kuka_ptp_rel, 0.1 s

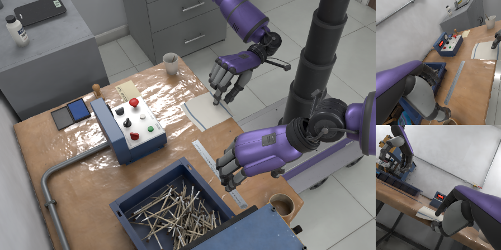R joints 31 25 -113 101 -62 -90 122, 486 -41 15, 69 22 -69, 71 0 71, 10, tips 26 55 217, 27 106 220, 11 76 130, -17 71 115, -37 68 104. L joints 60 67 -88 117 48 -38 30, 631 360 157, 0 0 -100, -82 57 0, 112, tips 26 -13 218, 37 -151 219, 7 -151 219, -22 -152 213, -48 -156 191. Torso joints 639. Camera 1043 774 1129, -27 -55 -79, -87 50 -5

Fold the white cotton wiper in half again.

R: PTP_REL {A1 0.29, A2 -0.07, A3 -0.40, A4 0.11, A5 0.21, A6 -0.32, A7 0.09}
R: GRIP(4.2)
R: SET_thumb({thumb_x -0.2, thumb_y 1.4, thumb_z 0.0})
R: SET_index({index_x -0.3, index_y -1.3, index_z 0.0})
L: GRIP(112.1)
